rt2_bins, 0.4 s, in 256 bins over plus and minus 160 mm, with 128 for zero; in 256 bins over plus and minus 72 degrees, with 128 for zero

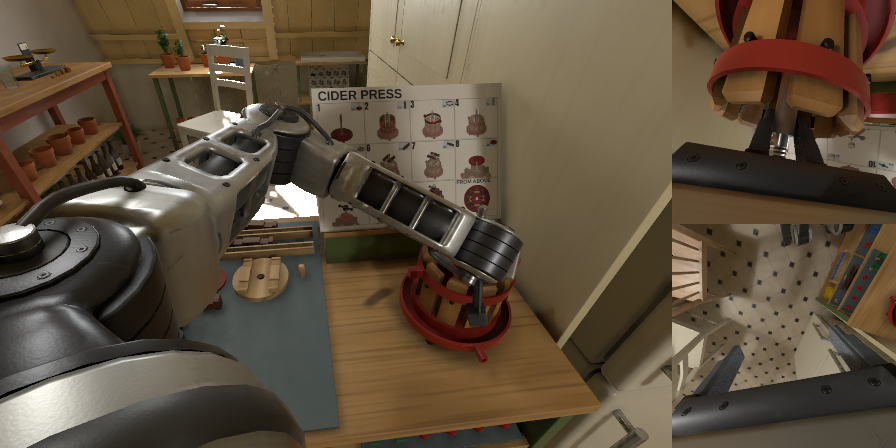R 369 -283 429, 0 0 -100, 0 100 0, 110. L 540 255 151, 65 35 -67, -47 88 1, 25. Base. Head 52 37. Camera 94 68 539, 50 63 -60, 78 -62 0

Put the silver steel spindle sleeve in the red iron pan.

0 128 128 128 128 128 128 0 128 128 113 128 128 128 255 128 128 128 128 128
